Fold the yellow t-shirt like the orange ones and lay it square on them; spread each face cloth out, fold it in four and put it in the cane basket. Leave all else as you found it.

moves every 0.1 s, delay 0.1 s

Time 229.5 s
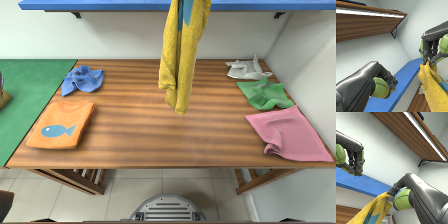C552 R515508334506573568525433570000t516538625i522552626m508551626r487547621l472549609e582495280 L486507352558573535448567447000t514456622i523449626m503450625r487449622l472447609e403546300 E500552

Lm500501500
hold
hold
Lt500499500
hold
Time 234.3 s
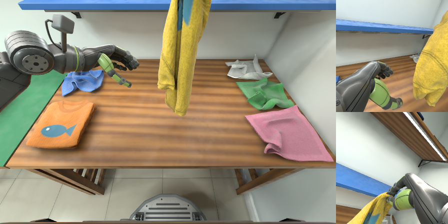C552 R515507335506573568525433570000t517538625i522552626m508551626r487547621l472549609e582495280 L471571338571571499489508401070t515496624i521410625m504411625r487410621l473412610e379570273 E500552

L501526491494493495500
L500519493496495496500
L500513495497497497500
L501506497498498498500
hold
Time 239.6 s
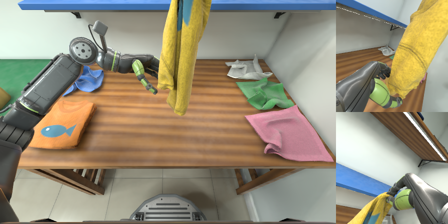C552 R515507334506573568525433570000t517538625i522552626m508551626r487547621l472549609e582495280 L495575334569553451443500418066t515494625i521413625m504413625r487412622l472410609e398581289 E500552

L505500496
L505500496
hold
hold
hold
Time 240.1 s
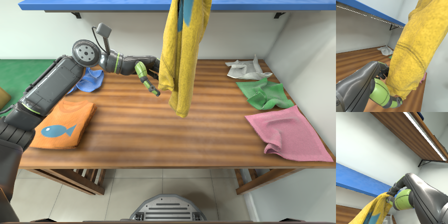C552 R515508334506573568525433570000t517538625i522552626m508551626r487547621l472549609e582495280 L497575333569553451443500418066t515494625i521413625m504413625r487412622l473412610e398581290 E500552

hold
hold
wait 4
L500498499t500496500i500505500m500505500r500505500l500502499
L500497499l500502499
L499496498i500505500m500505500r500505500l500501499
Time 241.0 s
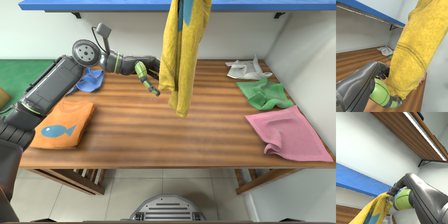C552 R515508334506573568525433570000t517538625i522552626m508551626r487547621l472549609e582495280 L497575333569553452443500418064t515493625i521414625m504414625r487413622l473414610e398581290 E500552

L499495498t500497500i500505500m500505500r500505500l499498499
L499494498t500496500i500505500m500505500r500505500l499497498
L499494498499500499500i500505500m500505500r500505500l499496498
L499495498t500496500i500505500m500505500r500505500l499492498
L499495498t500496500i500505500m500505500r500505500
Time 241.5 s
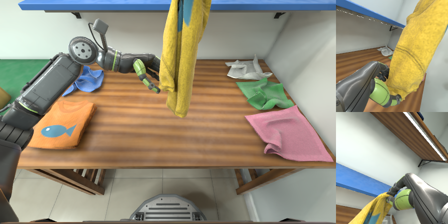C552 R515508334506573568525433570000t517538625i522552626m508551626r487547621l472549609e582495280 L496573332570553451443500418050t515488625i521423625m504422625r487421622l474418611e398581290 E500552

L499495498t500496500i500505500m500505500r500505500
L499496498t500495500i500505500m500505500r500505500
L500496498t500495500i500505500m500505500r500505500
Lt500495500i500505500m500505500r500505500
L500498499t500495500i500505500m500505500r500505500
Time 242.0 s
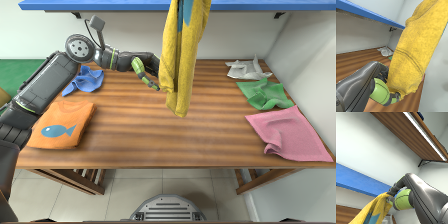C552 R515508334506573568525433570000t517538625i522552626m508551626r487547621l472549609e582495280 L495571332570552451443500418036t515481625i521430625m504430625r487429622l473410609e397580289 E500552

Lt500495500i500505500m500505500r500505500
Lt500495500i500505500m500505500r500505500
Lt500495500i500505500m500505500r500505500
Lt500495500i500505500m500505500r500505500
Lt500494500i500505500m500505500r500505500
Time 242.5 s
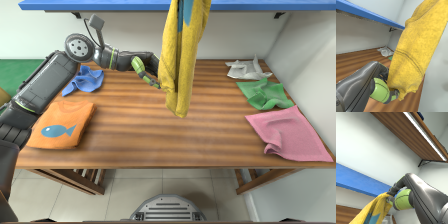C552 R515508334506573568525433570000t517538625i522552626m508551626r487547621l472549609e582495280 L495571332570552451443500418021t515474625i521438626m504438625r488437622l472410609e397580289 E500552

Lt500495500i500506500m500505500r500505500
Lt499494500i500506500m500505500r500506500
Lt499494500i500506500m500505500r500506500
Lt500494500i500506500m500505500r500506500
Lt500494500i500507499m500505500r500506500
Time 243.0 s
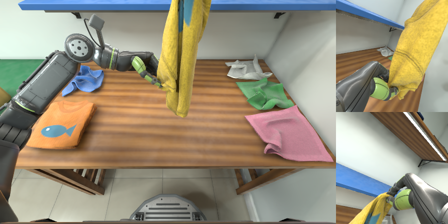C552 R515508334506573568525433570000t517538625i522552626m508551626r487547621l472549609e582495280 L495571332570552451443500418004t515465625i521447626m504446626r488446622l472410609e397580289 E500552

Lt500493499m500506499r500506500
Lt500494499i500504499m500504499l500499500
Lt502479493i499512496m500506497
Lt504465484i498521491m501510495l500501500
Lt506455474i497527486m502514492l500502500
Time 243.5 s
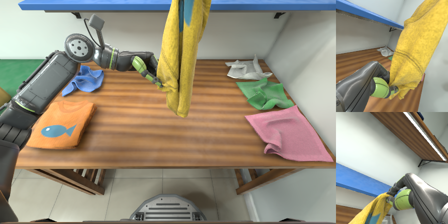C552 R515508334506573568525433570000t517538625i522552626m508551626r487547621l472549609e582495280 L495571332570552451443500418001t515464626i521448626m504449627r488453622l472410609e397580289 E500552

hold
Lm502512493
hold
hold
hold
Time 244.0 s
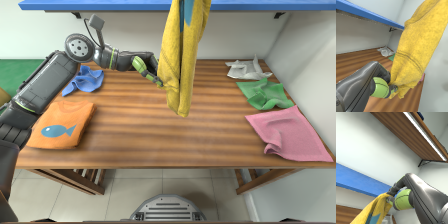C552 R515508334506573568525433570000t517538625i522552626m508551626r487547621l472549609e582495280 L495571332570552451443500418000t515462625i522449626m505452625r488454622l472415610e397580289 E500552

hold
hold
R503499499 L495495501502500501500
R506499499e504497494 L488490504504500501500
R509500498499501501500e507496490 L480484508506499501500
R511500497e509497490 L476481510507499502500
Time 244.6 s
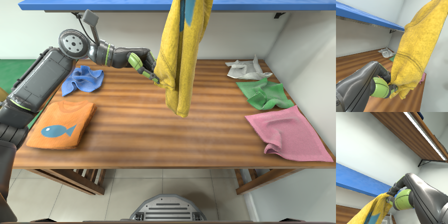C552 R517508334506574567526434570000t517538625i522552626m508551626r487547621l472549609e584494278 L490567334569556454443503418000t515461625i522449626m505452625r488454622l472415610e395578289 E500552

R513500497499501501500 L476478512508500503500
R514501497498502500500 L480477512508500503500
R514501497498502500500 L485477513509499503500
R515501497499502501500 L488475513509499503500
R515501496499502501500 L493473512509500504500
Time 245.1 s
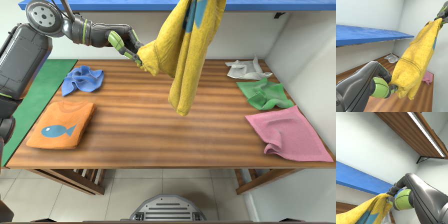C552 R523509334507575565528436571000t517538625i522552626m508551626r487547621l472549609e588495276 L480557341567565464444512418000t515461625i522449626m506452625r488454622l472415610e393572290 E500552

R515501496498502501500 L496472513510500504500
R516501495498502501500 L497470514511499504500
R517502495498502501500 L497470514511499504500
R517502494498503501500 L498469514511500504500e509477510
R516502493497503501500 L499469513512500505500e509476509
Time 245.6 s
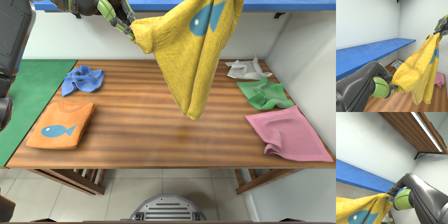C552 R531510332508578562532439572000t517538625i522552626m508551626r487547621l472549609e595497273 L477542350562575477443523421000t515461625i522448626m506452625r488454622l472415610e397562295 E500552

R516502493497503501500 L500469511512499505500e508477507
R516502493497503501500 L502471508512499504500
R516502492497503502500 L507471506512499504500
R515502491497504502500e509500488 L512473506511498504500
R515502490497504502500e508496483 L518473505512498504500
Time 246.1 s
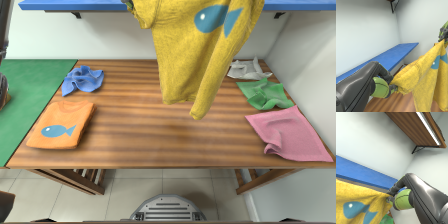C552 R540512328510581557538444574000t517538625i522552626m508551626r487547621l472549609e600500270 L479527356555583496441535427000t515461625i522448626m506452625r488454622l472415610e402550299 E500552

R515501489497504502500e508498486 L522474503512498503500
R514501490497504502500 L523477502511498503500
R511502491497504501500 L521481502509498503500
R508501493497503501500 L517485501507499502500
R505500494 L512489499505499501500
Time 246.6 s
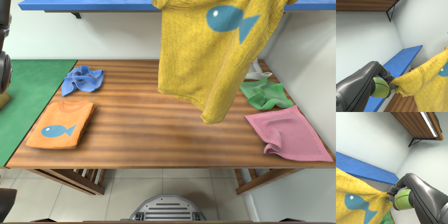C552 R547514323511585552545449573000t517538625i522552626m508551626r487547621l472549609e604499264 L489515359550586514441545433000t515461625i522448626m506452625r488454622l472415610e410540303 E500552

R502499496499501500500 L506494498503499500500
L501498498
R499499499500500500500
hold
hold
